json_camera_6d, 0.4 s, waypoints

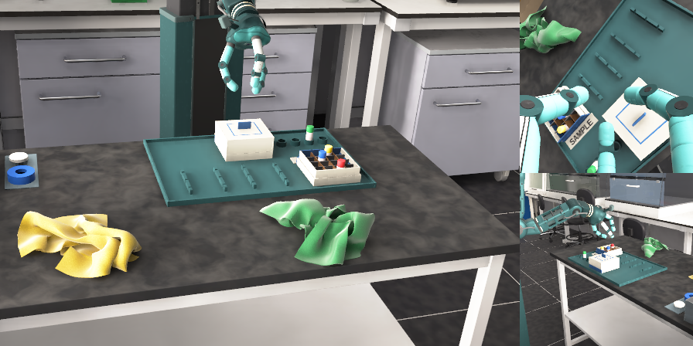R -26 -199 1601, 0 99 -14, -45 12 89, 45, tips 0 -31 152, 26 15 152, -26 15 153. Base. Camera 1584, 7 -89 -45
{"arm": {"position": [-0.026, -0.199, 1.601], "rotation": [-0.894, -0.058, -0.445, -0.448, 0.124, 0.885], "gripper": 0.045, "thumb": [0.000, -0.031, 0.152], "index": [0.026, 0.015, 0.152], "middle": [-0.026, 0.015, 0.153]}, "base": [0.000, 0.000, 0.000]}

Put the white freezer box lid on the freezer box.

{"done": true}
